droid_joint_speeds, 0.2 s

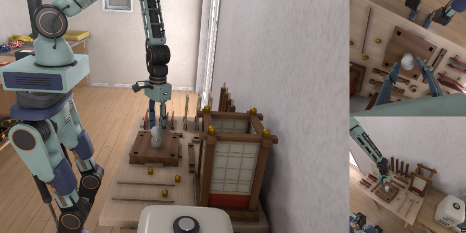R joints -25 49 -35 125 67 28 78, 408 -37 117, 0 0 -100, -62 78 0, 56. Torso joints 432. Base. Camera 473 -1001 601, 0 91 -41, 100 2 4

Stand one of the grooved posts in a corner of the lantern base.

[-0.38, -0.29, -0.51, 0.07, -0.44, 0.35, 0.36, 0.60, -0.004, 0.000, 0.000, 0.00]
